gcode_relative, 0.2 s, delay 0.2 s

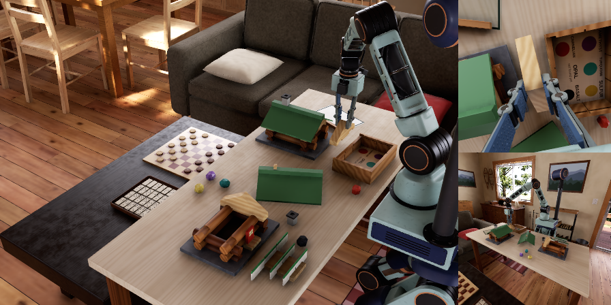R 402 -309 123, 0 0 -100, -100 -2 0, 27. Base. Camera -267 1265 1093, 50 -67 -55, -81 -59 -3

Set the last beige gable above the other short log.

G91 G1 X2.9 Y40.9 Z23.1 A0.6 B0.3 C5.6 S17.8
